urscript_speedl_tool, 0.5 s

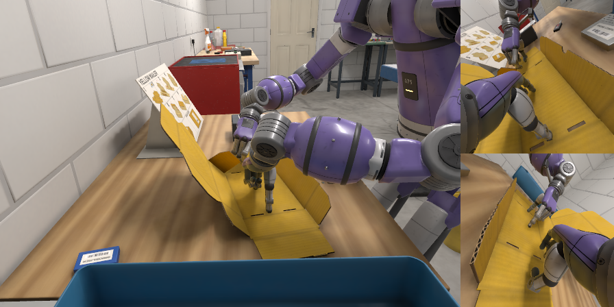R 20 391 828, -27 94 -20, -11 -24 -96, 29, tips 16 17 107, 16 78 107, 6 44 74, -10 40 66. L 62 396 649, -1 100 0, 22 0 -98, 64, tips 15 7 124, 15 -100 125, 7 -44 74, -10 -40 66. Base. Camera 1210, -2 39 92, 100 4 0

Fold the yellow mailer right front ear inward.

speedl(in_tool([0.054, -0.209, -0.063, -0.01, 0.02, 0.00]), a=5) # right
rq_move(178) # right
set_thumb([0.000, 0.000, 0.000]) # right
set_index([0.000, 0.000, 0.000]) # right
set_middle([0.000, 0.000, 0.000]) # right
set_ring([0.000, 0.000, 0.000]) # right
speedl(in_tool([0.000, 0.000, 0.000, 0.00, 0.00, 0.00]), a=5) # left
rq_move(124) # left
set_thumb([0.000, 0.000, 0.000]) # left
set_index([0.001, 0.003, 0.002]) # left
set_middle([0.000, 0.000, 0.000]) # left
set_ring([0.000, 0.000, 0.000]) # left
set_base([0.000, 0.000, 0.000])
